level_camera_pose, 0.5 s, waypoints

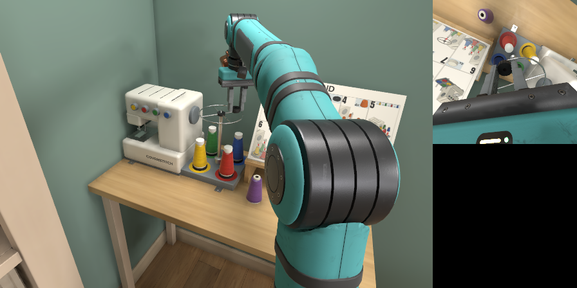R 75 334 791, 0 100 0, -97 0 -26, 26. Base. Camera 632, 2 51 86, 100 -4 0
R519583448500600500403500474026 B500500500

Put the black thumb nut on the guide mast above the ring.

R508588466500600500410500456001
